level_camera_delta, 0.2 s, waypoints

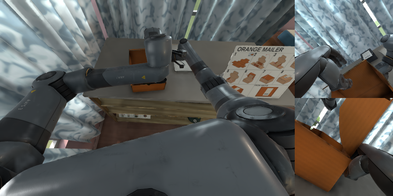R 46 538 524, -58 80 -14, -80 -59 -8, 0, tips 16 44 122, 24 51 124, 6 50 124, -13 51 121. L 30 301 435, -6 88 48, 7 48 -87, 47, tips 17 -15 123, 26 -78 125, 6 -79 124, -15 -79 121. Base. Head -14 62. Camera 1353, 0 88 47, 100 0 0

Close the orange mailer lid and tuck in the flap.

R500500500500500500500t504521491i499486494m500494497r500501500 L498483512483499499501t500500500i500500500m500500500r500501500 B500500500
